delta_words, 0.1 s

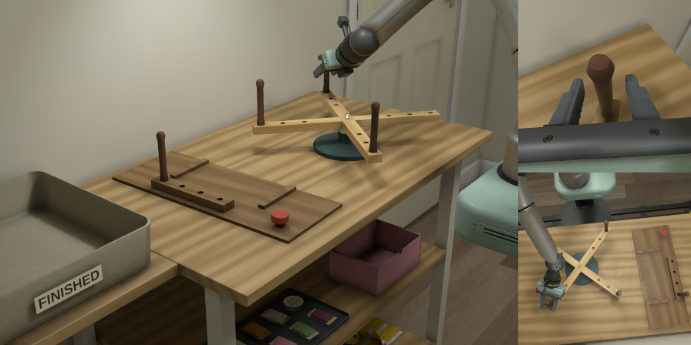R 176 547 1892, -37 57 74, 89 0 45, 45. Base. Camera 687, -1 41 91, 100 2 0

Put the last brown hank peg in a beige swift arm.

R right 0 B500500500
